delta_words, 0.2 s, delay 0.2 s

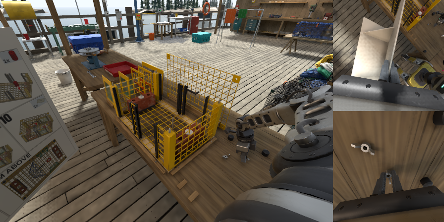R 384 609 441, 21 97 -15, 60 0 80, 17. L -305 58 76, 10 94 33, 96 0 -28, 3. Base. Head -40 36. Camera 1358, 0 59 81, 100 0 0

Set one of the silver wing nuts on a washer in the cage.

R left 12 up 93 away 4 cw 1 close 6 L up 1 near 1 tipaway 0 close 3
